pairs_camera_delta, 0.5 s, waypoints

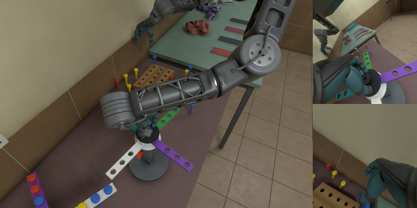R -65 -340 1054, -1 68 74, -88 -36 32, 60, tips 15 9 124, 21 84 125, 4 84 125, -12 85 122. L -31 86 664, -2 68 73, -48 64 -60, 41, tips 15 -19 124, 24 -75 126, 7 -74 125, -10 -41 63. Base. Camera 797, 2 -67 -74

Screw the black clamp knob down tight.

R: position x=+0 y=+0 z=+0 thumb thumb_x=+1 thumb_y=+0 thumb_z=+0 index index_x=+0 index_y=+0 index_z=+0 middle middle_x=+0 middle_y=+0 middle_z=+0 ring ring_x=+0 ring_y=+0 ring_z=+0 | L: position x=+0 y=+0 z=+0 rotation rx=+0.9 ry=-36.3 rz=-39.1 grip=-1 thumb thumb_x=+0 thumb_y=+0 thumb_z=+0 index index_x=+0 index_y=+1 index_z=+0 middle middle_x=+0 middle_y=+0 middle_z=+0 ring ring_x=-1 ring_y=+1 ring_z=+2 | base forward=+0 left=+0 turn_left=+0.0
